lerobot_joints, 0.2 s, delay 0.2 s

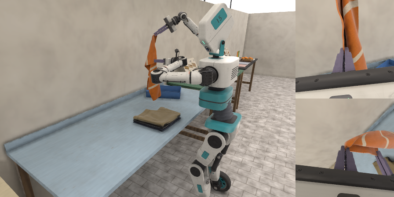R joints 129 22 -77 64 -79 72 -75, 590 -17 1446, 66 54 -53, -42 -32 -85, 3. L joints 86 18 -77 121 3 -101 73, 564 17 1231, 100 -4 -6, -4 -100 -9, 3. Torso joints 377. Base. Camera -352 1382 1486, 56 -76 -34, -81 -59 -1
{"right_j1.pos": 128.8, "right_j2.pos": 21.6, "right_j3.pos": -76.6, "right_j4.pos": 64.0, "right_j5.pos": -78.6, "right_j6.pos": 71.8, "right_j7.pos": -75.4, "right_grip.pos": 2, "left_j1.pos": 85.7, "left_j2.pos": 17.9, "left_j3.pos": -76.9, "left_j4.pos": 120.6, "left_j5.pos": 3.5, "left_j6.pos": -100.7, "left_j7.pos": 73.1, "left_grip.pos": 2, "t1.pos": 376.8, "forward.pos": 0.0, "left.pos": 0.0, "turn_left.pos": 0.0}

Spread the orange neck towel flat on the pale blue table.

{"right_j1.pos": 129.3, "right_j2.pos": 24.0, "right_j3.pos": -77.1, "right_j4.pos": 66.5, "right_j5.pos": -79.3, "right_j6.pos": 72.1, "right_j7.pos": -71.5, "right_grip.pos": 0, "left_j1.pos": 88.9, "left_j2.pos": 27.0, "left_j3.pos": -74.5, "left_j4.pos": 125.0, "left_j5.pos": 13.6, "left_j6.pos": -94.1, "left_j7.pos": 61.2, "left_grip.pos": 0, "t1.pos": 376.8, "forward.pos": 0.0, "left.pos": 0.0, "turn_left.pos": 0.0}
